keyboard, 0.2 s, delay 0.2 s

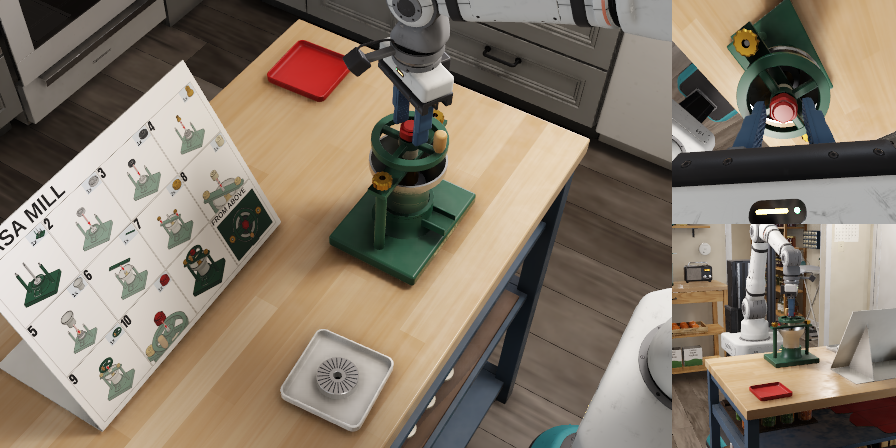R 99 902 929, 0 100 0, -49 0 87, 39. Base. Camera 1116, 0 77 64, 100 0 0

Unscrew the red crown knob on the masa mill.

> s1 x21
